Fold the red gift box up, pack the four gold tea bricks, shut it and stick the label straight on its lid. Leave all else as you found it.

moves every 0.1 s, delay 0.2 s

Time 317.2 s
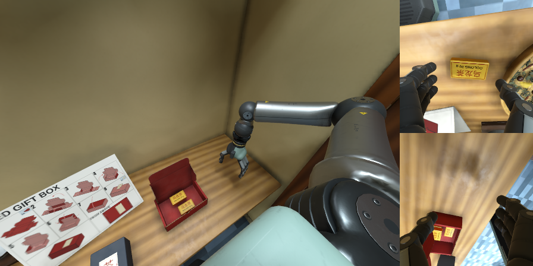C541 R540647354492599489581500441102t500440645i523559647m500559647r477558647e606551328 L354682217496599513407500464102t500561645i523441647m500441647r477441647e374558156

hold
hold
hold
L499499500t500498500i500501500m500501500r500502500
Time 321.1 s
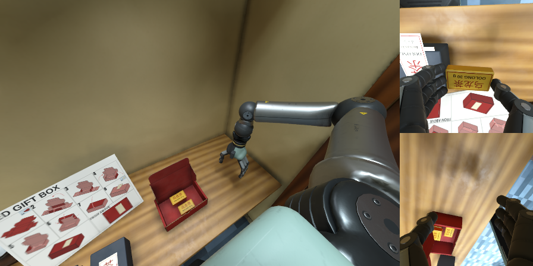C541 R540647354492599489581500441102t500440645i523559647m500559647r477558647e606551328 L395660252493599512410500456075t500551645i523458647m500458647r477459647e363559186

L543498533500497500500e509502576
L543498533500497499500e518494577
L542498533500497500500e523490574
L542498532500497500500e530488569
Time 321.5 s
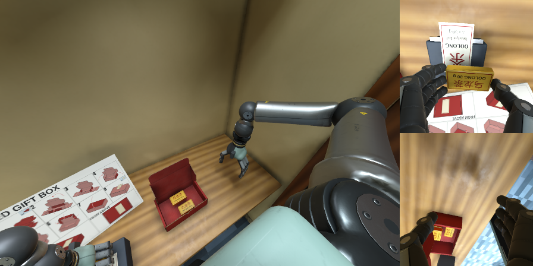C541 R540647354492599489581500441102t500440645i523559647m500559647r477558647e606552328 L416659268493599512413500451075t500551645i523458647m500458647r477459647e365560227

L543498532500497500500e535490564
L542498532501497500500e539491556
L543498532501498500500e542488552
L543499530500499499500e541494543
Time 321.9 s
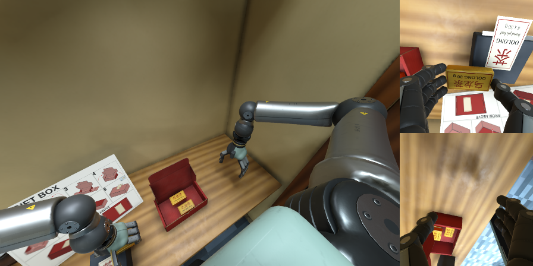C541 R540646354492599489581500441102t500440645i523559647m500559647r477558647e606551328 L434659283492599511415499447075t500551645i523458647m500458647r477459647e380555255

L543500529500499499500e541500537
L543500528e545495535
L543499529e548493532
L543501530
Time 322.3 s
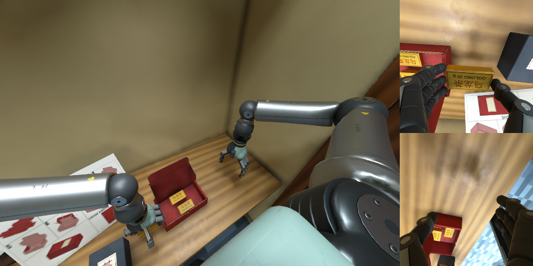C541 R540645353492599489581500441102t500440645i523559647m500559647r477558647e606551327 L451658295492599511416500445075t500551645i523458647m500458647r477459647e394552269

L542503532
L539503533
L535505529
L528507524
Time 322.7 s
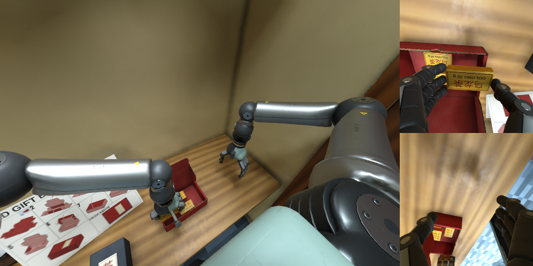C541 R540647353492599489581500441102t500440645i523559647m500559647r477558647e606551328 L471660311492599511416500445075t500551645i523458647m500458647r477459647e418555282

L519516516
L510526509
L504532503
L501533499
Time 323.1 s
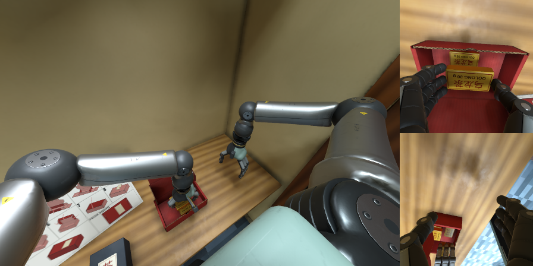C541 R539647353492599489581500441102t500440645i523559647m500559647r477558647e605551327 L482666321492599511416500445075t500551645i523458647m500458647r477459647e429561285

L499526498e504525497
L500518499e502524496
L499509499500500500500e500514497
Le500505499
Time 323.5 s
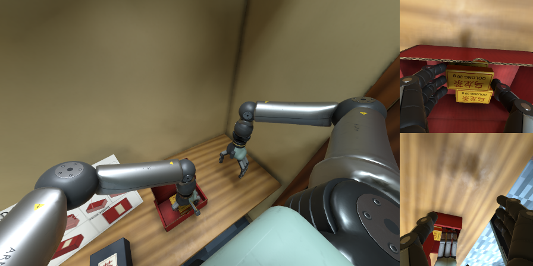C541 R539647353492599489581500441102t500440645i523559647m500559647r477558647e606551327 L483678321492599512416500446075t500551645i523458647m500458647r477459647e431569284

L499500498
hold
hold
R499499501 L498500500 B499500500
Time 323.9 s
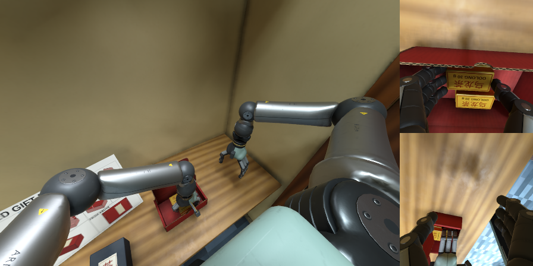C541 R539647353492599489581500441102t500440645i523559647m500559647r477558647e606551328 L483680322493599512416500446075t500552645i523459646m500459646r477460646e430573284

R498499503 L497500503 B496500500
R496499505 L496500505 B493501500
R495499507 L495500507 B490501500
R495498508 L494500509 B488501500
R494498510 L493500510 B486501500
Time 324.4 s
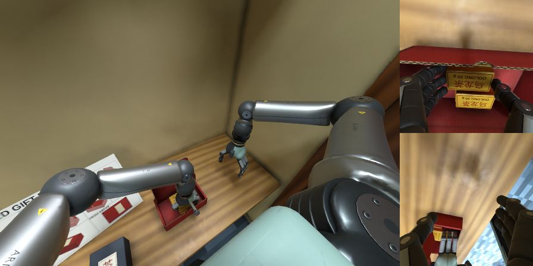C541 R538647355492599488581500441102t500440645i523559647m500559647r477558647e604551328 L482680323493599512416500446075t500552645i523459646m500459646r477460646e431572283

R493499511 L493500511 B486502500
R493499512 L493500511 B486502500
R493499512 L493500511 B486501499
R494499510 L493500510 B487501499
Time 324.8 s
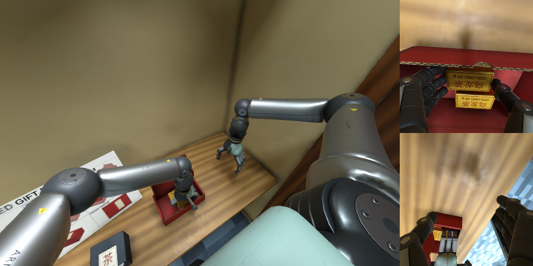C541 R536647360492599488581500441102t500440645i523559647m500559647r477558647e600550332 L479680328493599512416500445075t500552645i523459646m500459646r477460646e431572284

R496499508 L495500508 B489501500
R497499506 L496500506 B492501500
R497499504 L497501503 B494500500
R498499502 L498501501
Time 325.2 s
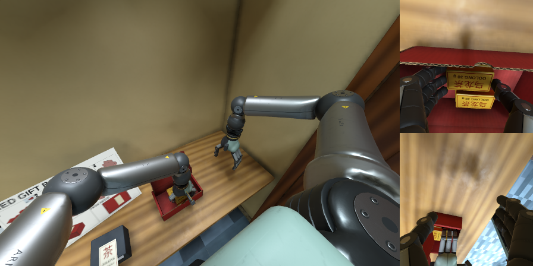C541 R534647365491599488581500441102t500440645i523559647m500559647r477558647e596550335 L477680333492599512416500445075t500552645i523459646m500459646r477460646e432572284

L499500499
hold
hold
hold
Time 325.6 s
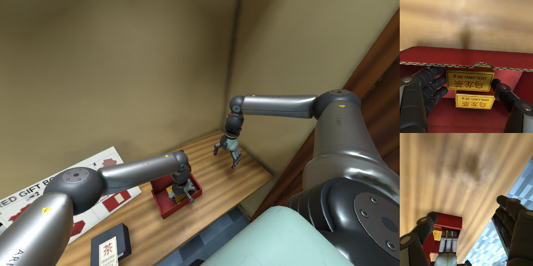C541 R533647367492599489581500441102t500440645i523559647m500559647r477558647e595550335 L476680335492599512416500445075t500552645i523459646m500459646r477460646e432572284

R499499499t500503500 L500498498500500500500t500486500i500506500m500506500r500507500
R498499500t500507500i500497500m500497500r500497500 L500497499t500494500i500503500m500503500r500503500
R496499501t500510500i500493500m500493500r500493500 Lt500501500i500501500m500501500r500500499
R495499502t500511500i500490500m500490500r500490500 Li500499500m500499500r500499500
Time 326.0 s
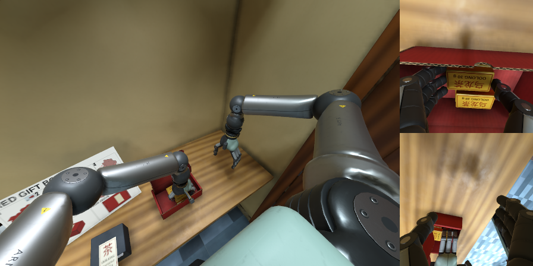C541 R533647367492599489581500441101t500440645i523559647m500559647r477558647e595550335 L476680334493599512416500446075t500552645i523459646m500459646r477460646e432572284

R495499502i500489500m500489500r500489500 Lt500501500
R495498501i500489500m500489500r500489500 L500497498i500499500m500499500r500499500
R495498501t500504500i500489500m500489500r500489500 L500487497t500502500i500498500m500498500r500498500
R496499502t500505500i500496500m500495500r500496500 L500475496t500505500i500494500m500494500r500494500
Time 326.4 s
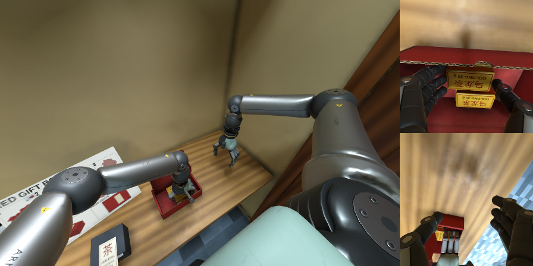C541 R531647368492599489581500441079t500451645i523548647m500548647r477548647e593549336 L476680334493599512416500446078t500554645i523457647m500457647r477458646e432572284

R496499501t500507500i500495500m500495500r500495500 L500466495t500507500i500489500m500489500r500488500
R496499501t500498500i500499500m500499500r500499500 L498463493500501499500t500508500i500487500m500486500r500486500
Rt500504499i500494499m500494499r500494499 L490469487500505498500t500509500i500487500m500486500r500486500
Rt500501500i500499500m500499500r500499500 L480480481500508496500t500510501i500488500m500487500r500487500
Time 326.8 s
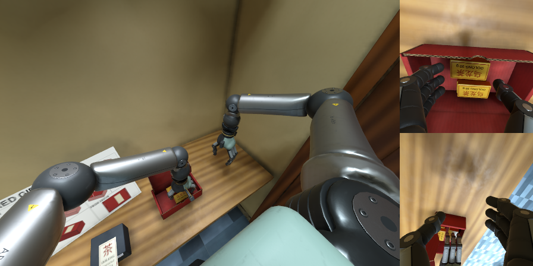C541 R529647369492599488581500441067t500456645i523541647m500540647r477540647e591549337 L477668333493599512416501446091t500558645i523450647m500450647r477450647e427564284

Rt500505500i500498500m500499500r500499500 L470488475500512494500t500509501i500488500m500488500r500488500e450488483
R498497498t500506500i500497500m500497500r500498500 L462492470499516492500t500510500i500489500m500489500r500490500e441489474
R492493494501501503500t500515498i500491499m500492499r500492499 L457494466500519492500t500511497i500490499m500490499r500490499e437492465
R484489490503502507500t500502500i500501500m500501500r500501500 L456494466502521492500t500513495i500489497m500490497r500489497e438493458
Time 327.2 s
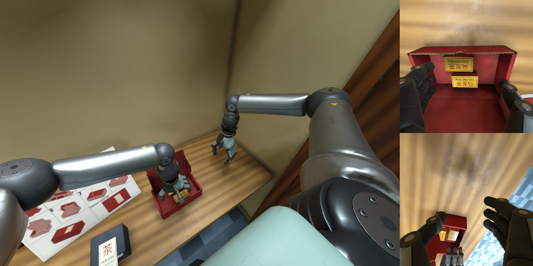C541 R529647369492599488581500441063t500457645i523538647m500538647r477538647e591549338 L469661326500599513410505456115t500568645i523436647m500435647r477436647e412559280

R476483485505502512500i500503500m500503500r500502500 L462496471505525493500t500514493i500489495m500489495r500488495e449495459
R469478482506503515500e520500487 L469498480509528495500t500515491i500488493m500488493r500488493e458495460
R465476480506504517500i500502500r500502500 L473500487512530496500t500514490i500488492m500488492r500488492
R462475480506504517500 L475501491513531496500t500513490i500488492m500488492r500488492
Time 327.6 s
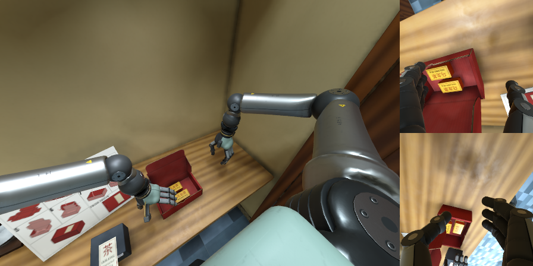C541 R521640365479598494579513440057t500463645i523537646m500537646r477536646e599549333 L451658312516598515402518492126t500583641i523421644m500421644r477421643e383555258

R462476480506504517500 L476503492514530497500i500490494m500491494r500491494
R460476480506504518500 L476502493515530497500t500505496i500494496m500494496r500494496e479500466
R459478481506504518500 L481503495513527497500t500501499
R458481482506503518500 L487504499513523497500t500499501
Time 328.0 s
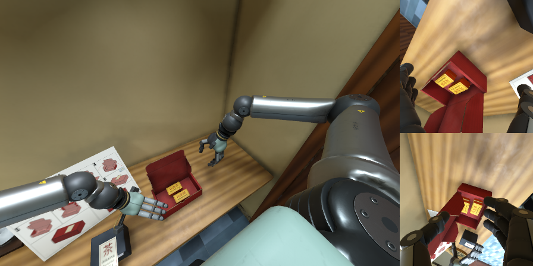C541 R504631357455589505568538437059t500461645i523538646m500538646r477537646e605551328 L440659309529593524410519539126t500596631i523408635m500408635r477408635e372556242

R455487484506503518500 L496509506514520497500
R451493485507504518500 L503515513515519496500
R448498487507504517500e479508518 L512521521516518495500
R447503489506504517500e471513521 L518525525516516494500
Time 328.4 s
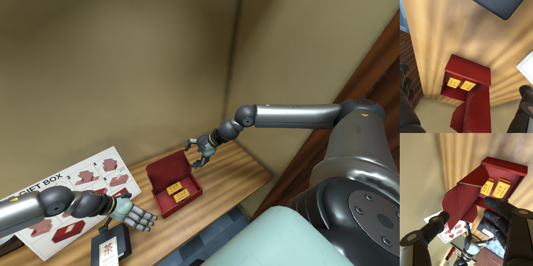C541 R484623350434573515552559438059t500461645i523538646m500538646r477538646e604554330 L436662310542586529430511570126t500596631i523407634m500406634r477406634e369560237

R447505490506503517500e466520522 L519526521511510496500
R449507490506503516500e462527521 L519526515505504498500
R460506491506503513500e465527516 L517522511
R472504493504502510500e473522510 L514517507
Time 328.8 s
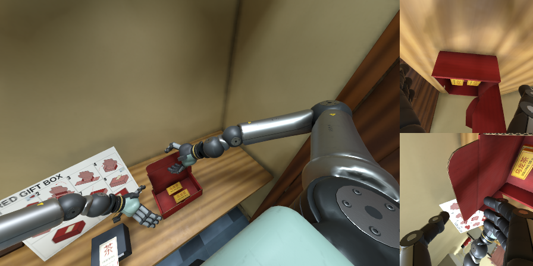C541 R461624346419553524532575441059t500461645i523538646m500538646r477538646e590562339 L443674320554577535445500584126t500595632i523407634m500406634r477406634e375572243

R485502496 L509509503
R495500498501500502500
hold
hold
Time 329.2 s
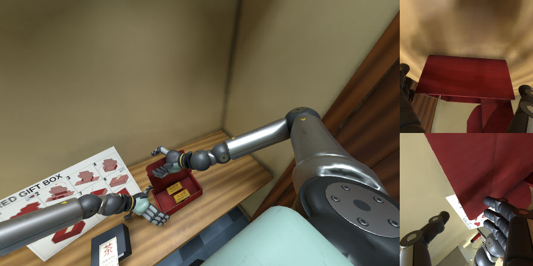C541 R451625344414543529521580444059t500461645i523538646m500538646r477538646e584567341 L448680323554577535445500584126t500595632i523407634m500406634r477406634e378576247

hold
hold
R499500498 L499499499
R498500498 L499499499
R499499499
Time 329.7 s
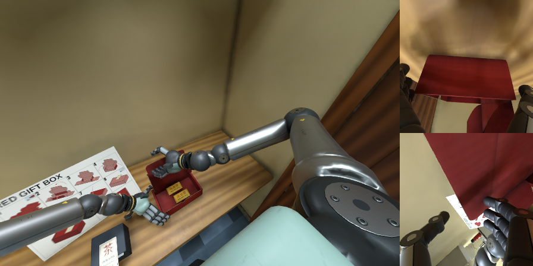C541 R450625344414542529520580444059t500461645i523538646m500538646r477538646e583568341 L448680323554577535445500584126t500595632i523407634m500406634r477406634e378576247

hold
hold
hold
R500509498502499499500 Lt500496503i500504503m500503502r500504503
R500519497504499499500 Lt500493506i500507506m500507505r500507506
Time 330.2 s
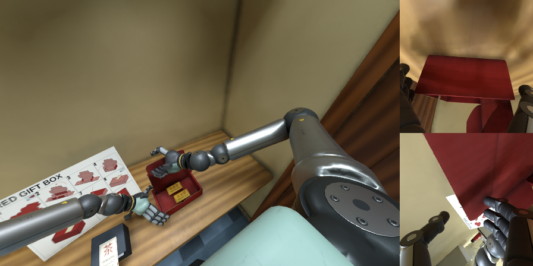C541 R450626344414542529521580444059t500461645i523538646m500538646r477538646e583568341 L448680323554577535445500584126t500595632i523407634m500406634r477406634e378575247

R500523497504498499500 Lt500490508i500510508m500510507r500510508
R500521498504498498500 Lt500488508i500511507m500511507r500512507
R500512498 Lt500487508i500512507m500511507r500512507
R500504498 Lt500498501i500512506m500500499r500512506
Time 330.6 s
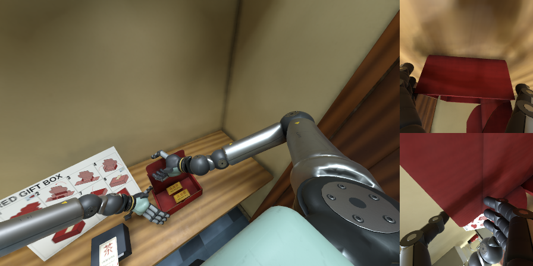C541 R450632344414542529523582448059t500461645i523538646m500538646r477538646e581571341 L448680323554577535445500584126t500590636i523412639m500412638r477412638e378575247

Li500512504m500499499r500501500
Lt500496502i500501500m500504502r500502501
Lt500486506i500501500m500508504r500504501
Lt500490505i500499500m500506503r500503501
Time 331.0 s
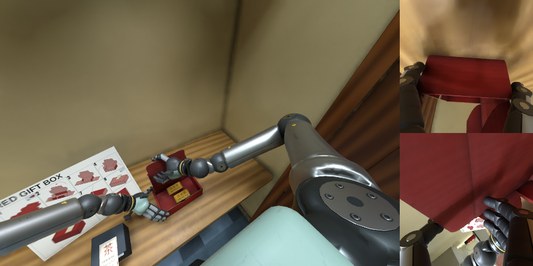C541 R450636343414542529524583450061t500460645i523538646m500538646r477538646e580573342 L448680323554577535445500584126t500587638i523425645m500415640r477420643e378575247

Lt500494504i500501501m500503502
Lt500497502i500502501r500503502
Rt500502500 L501500499i500502501m500503502
Li500501500
hold
Ri500499501
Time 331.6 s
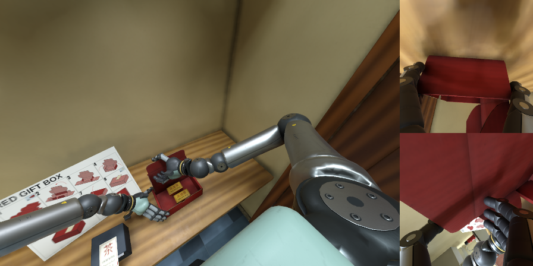C541 R450636343414543529524583450060t500460645i523538647m500538646r477538646e580573341 L448680323554576535445500584126t500583640i523423645m500417641r477420643e378575247

hold
Rt500502500
Ri500499500
hold
hold
Rt500502500
hold
hold
Ri500498499
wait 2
R508501500519490494500t500498500i500502500m500504500r500504500
R515502501537481488500t500493500i500507500m500507500r500507500e507491499
R517503502539481487500t500489500i500511500m500510500r500510500
R514504502532485489500t500486499i500512500m500511500r500511500 Lt500494503i500502502m500503502r500504502
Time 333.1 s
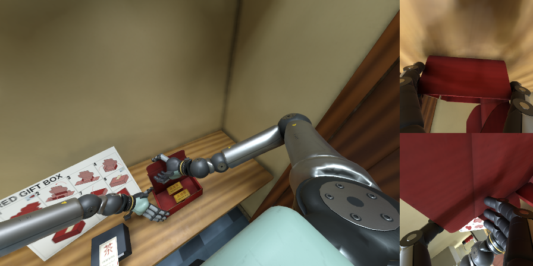C541 R451636343414543529530587460061t500460645i523539646m500538646r477538646e581573341 L448680323554576535445500584126t500583640i523424645m500417641r477420643e378575247

R511506504527487491500t500488499i500510500 Lr500504502
R508508506524488492500t500491499 Lt500494503i500503502m500504502r500504502
R504509506519491495500 Lt500494503i500503501r500505502
R502511505514493496500t500501500 Lt500493503m500503501r500506502
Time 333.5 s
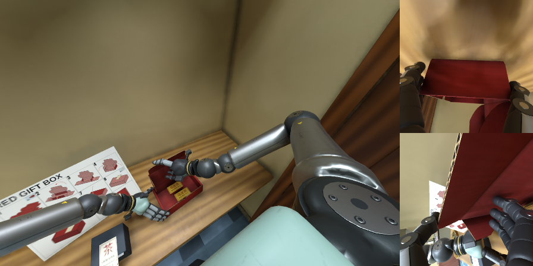C541 R458638345414543529549586517091t500442644i523556646m500551647r477550647e585569340 L448680323554577535445500583126t500581641i523425646m500420643r477421644e377576247

R500514502506497498500t500505501i500498500 Lt500493504i500503501m500503502r500506503
R499517500500500499500t500510502i500497501 Lt500492504m500503501
R499521497499501499500t500514503m500498500r500498500 Lt500491504i500503502m500504502r500504502
R500524496499501498500t500522504i500495501m500495500r500495500 Lt500490504i500504501m500504502r500505502
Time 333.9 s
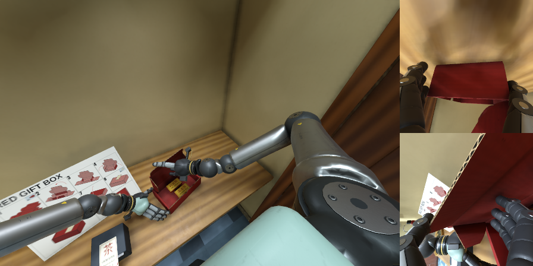C541 R458640347413541529549581533100t500434642i523557646m500551646r477551647e585571340 L447680323553577536445500583126t500579643i523428647m500423645r477426646e377576247

R501527495t500531505i500492501m500492501r500492501
R500522496t500534503i500490500m500490500r500490500 Lt500491504m500502501
R500515497499501498500t500523501i500493500m500493500r500494500 Lt500489504i500504500m500505502r500506501
R502517495496502497500t500499501i500503500m500507500r500507500 Lt500490504i500505500m500505502
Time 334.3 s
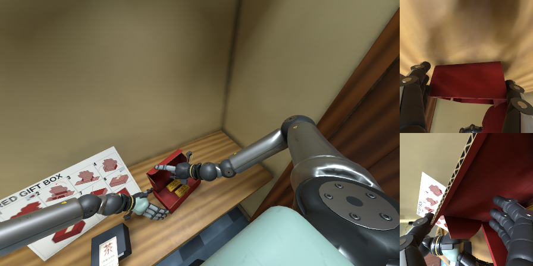C541 R459647346413541528549582530088t500442644i523552647m500547647r477547647e583574340 L447680323554577536445500583126t500574645i523432649m500428647r477429648e377576247

R502519496494502496500t500499500m500510500r500510500e490503503 Lt500489504m500505502r500505501
Lt500488503i500503500m500504501r500504500
Rt500509501 Lt500487503i500502500m500503500
Rt500513503 Lt500487503i500502500m500503500r500504500
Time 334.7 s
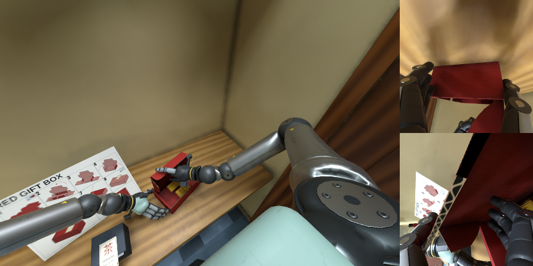C541 R459651346414542528549584524092t500439644i523550647m500548647r477548647e581576340 L447680324553577536445500583121t500571647i523437649m500432649r477434649e377576247

Rt500516503 Lt500486502i500504500m500504500r500504500
R500499499500500500500t500518503 L500499499500500500500t500485502i500504500m500504500r500505500
Rt500520503 Lt500484501i500505500m500505500r500505500
Rt500519502 Lt500484501i500506500m500505500r500506500
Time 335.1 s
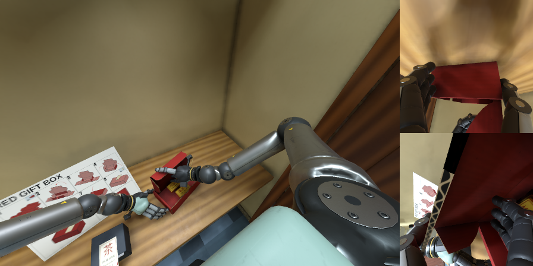C541 R459651346414543528549584523097t500437643i523551647m500551647r477551647e581576340 L447680324553577536444500583109t500565648i523441649m500437649r477439649e377576247

Rt500518501 Lt500485500i500506500m500506500r500506500
Lt500484500i500507500m500506500r500507500
Rt500517501 Lt500485499i500506500m500506500r500507500
Rt500517501 Lt500486498i500506499m500506499r500506499
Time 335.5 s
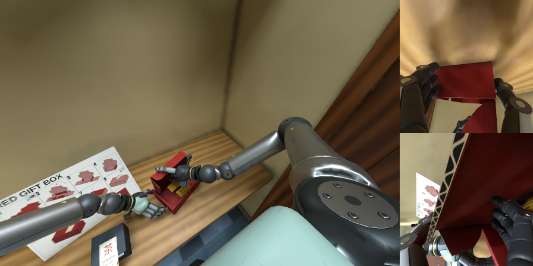C541 R458650346413542527548584523091t500443645i523551647m500551647r477551647e582576340 L447680324553577536444499583095t500556648i523447649m500443649r477445649e378575247

Lt500492498i500503499m500503498r500503499
R503513500498502496500t500517500 L503500497t500496498
R504523499494505493500 L506500495500501500500t500499499i500499499m500499499r500500499
R504527498490506491500t500518500 L506500496t500500499i500498499m500497499r500498499
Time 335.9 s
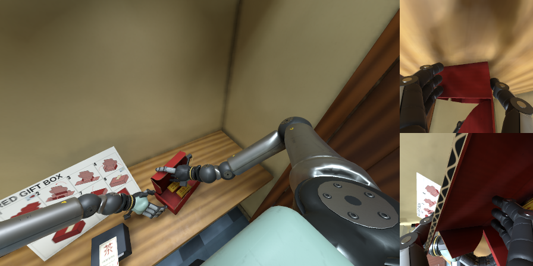C541 R458650346413542527548585523089t500445645i523551647m500551647r477551647e581576340 L447680324553577536444499583082t500550647i523454648m500450648r477451648e378576247

R503525497488507490500t500524501 L504500498500501499500t500502499i500496499m500499499
R502522496486508490500t500530502 L503500499i500493499m500496499r500494499
R502521496486508491500t500535503 Lt500503500i500490500m500494500r500492500
R504520497491505493500t500539503 Lt500505500i500491500m500493500r500492500
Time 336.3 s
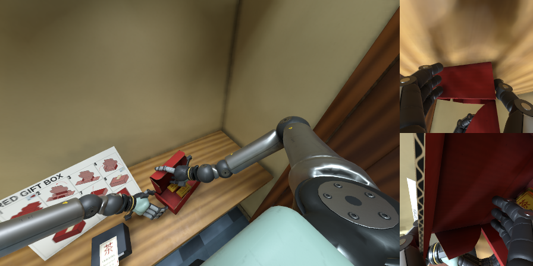C541 R458653346418551528554584506102t500432642i523551647m500551647r477551647e579575342 L448680324554577536445500583091t500557645i523451647m500449647r477450647e377576248

Rt500543502 Lt500505500
Rt500546501 Lt500504500r500497500
Rt500548501 Lt500501500
R500500501500500500500t500548500 L500500501t500499500m500499500
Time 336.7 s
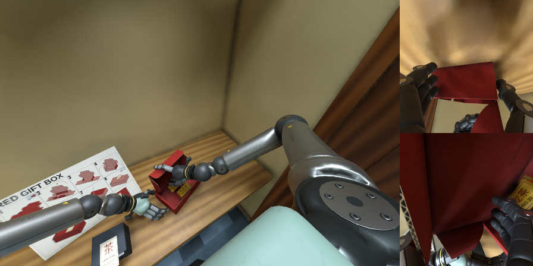C541 R457654346421554527555583495103t500431642i523551647m500551647r477551647e579575343 L448680324554576536445500584101t500562645i523442647m500442647r477442647e378576248

Rt500548499 Lt500498500
L500500500
Rt500519497
Rt500506500
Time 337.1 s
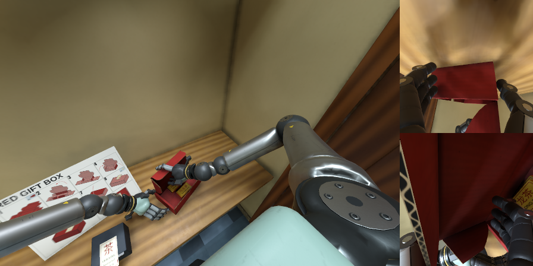C541 R457653346420553527554584496069t500465644i523551647m500551647r477551647e579575342 L449680323554576535445500584103t500562645i523441647m500441647r477441647e378576247

Rt500500501
Rt500493502
Rt500489502
R500507496498499499500t500487501
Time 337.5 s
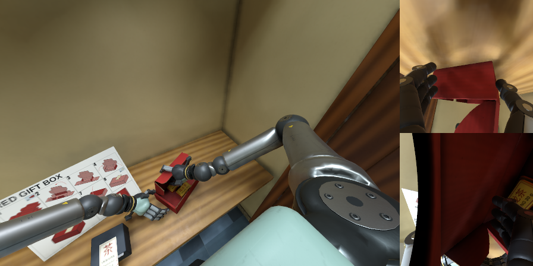C541 R457653345421554528555583495063t500471644i523551647m500551647r477551647e579574342 L449680323554576535445500584102t500561645i523441647m500441647r477441647e378576247

R502514494496500496500t500485501 L499499500
R501516493492502494500t500486500 L498498500
R497514496489505494500t500488500
R499504495489507494500t500492499
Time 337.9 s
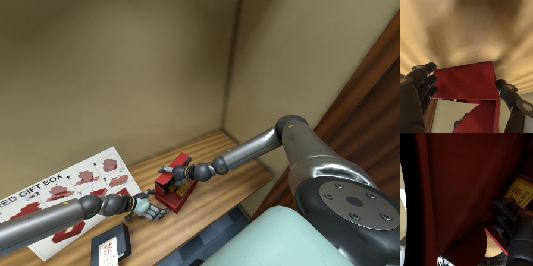C541 R458656344423558526558581491079t500455645i523551647m500551647r477551647e578574342 L448680323554576535445500584102t500561645i523441647m500441647r477441647e377576247

R507489489494507494500t500495500
R511475485498507493500t500498500
R511464486500509490500e489473508
R506464492498515490500t500500499e472472513
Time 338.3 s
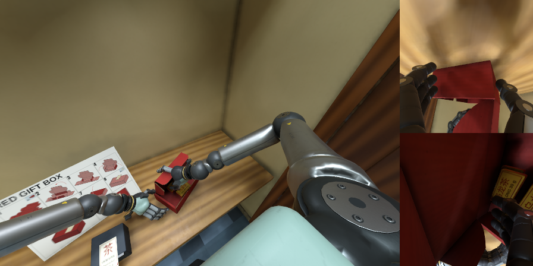C541 R459656342429566524562575477089t500445645i523551647m500551647r477551647e577572343 L448680323554576535445500584102t500561645i523441647m500441647r477441647e378576247

R497473498493522494500t500501500e462488513
R490482501489527497500t500502500e452500512
R489486502488528499500t500502501
R491487501490524499500
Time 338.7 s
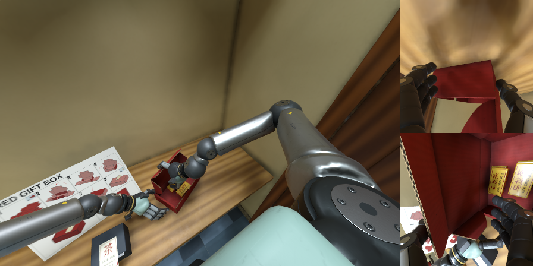C541 R461643339444576534564566460090t500444644i523552647m500552647r477551647e569564347 L448680323554576536445500584102t500561645i523441647m500441647r477441647e377576247

R496492500495513499500t500502500
R499496499 L501499498
Rt500501500
hold
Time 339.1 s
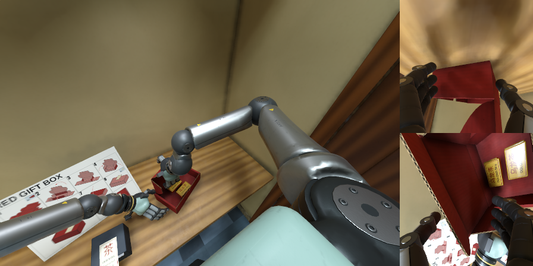C541 R459639340457581539548557434088t500446645i523551647m500552647r477551647e553561349 L449680323554576535445500584102t500561645i523441647m500441647r477441647e378576246

hold
L500499498500498500500t500501500i500498500m500498500r500498500
L500498497500496500500t500505500i500494500m500495500r500495500
L501496495501494499500t500508500i500491500m500492500r500492500
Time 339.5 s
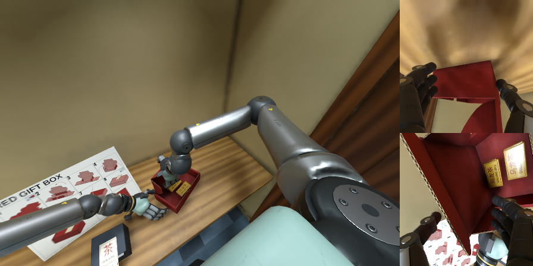C541 R459639340457581539548557434087t500447645i523551647m500552647r477551647e551561349 L448680323554576535445500584102t500561645i523441647m500441647r477441647e378576246

L501496494502492499500t500508501i500489500m500490500r500490500
L501495493502491498500t500511500i500491500m500489499r500489499
L502494493502490498500t500508499i500490497m500489497r500489497
L504495495503488498500t500511496i500489496m500489496r500489496
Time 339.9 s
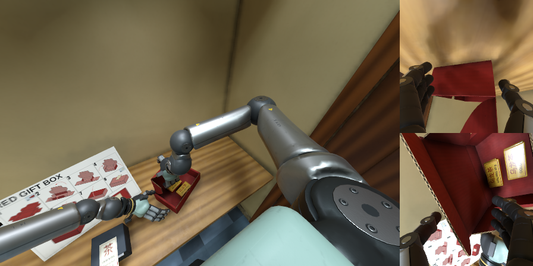C541 R459639340457581539548557434087t500447645i523551647m500552647r477551647e551561349 L448678321551575542437499578120t500569645i523430647m500431647r477431647e375577241

L506496496503488498500t500513493i500488494m500489494r500489494
L508497498502488498500t500515491i500488492m500488492r500488492
L510498500502489498500t500514491i500489492m500489492r500489492
L511499501502489498500
